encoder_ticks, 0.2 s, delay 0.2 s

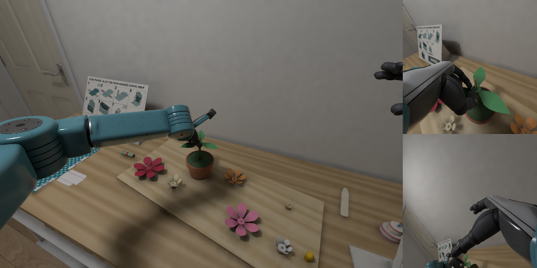R joints 39 43 7 126 75 -50 76, 502 -211 457, 26 97 -3, 94 -24 23, 96, tips 15 -12 123, 21 106 124, 4 106 125. L joints 96 30 -93 84 46 -70 120, 680 154 162, 32 -37 -87, -70 -71 5, 2, tips 18 -33 107, 19 -56 109, 6 -45 64. Torso joints 273. Base. Camera 168 20 549, 82 19 -54, 22 -97 0
2493,2535,2125,3478,2896,1484,2915,96,15,-12,123,21,106,124,4,106,125,3138,2393,989,3005,2573,1256,3412,2,18,-33,107,19,-56,109,6,-45,64,273,0,0,2048

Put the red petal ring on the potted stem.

2493,2535,2125,3478,2896,1484,2915,96,15,-12,123,21,106,124,4,106,125,3139,2393,990,3006,2575,1254,3410,17,17,-22,107,17,-70,107,6,-44,70,273,0,0,2048
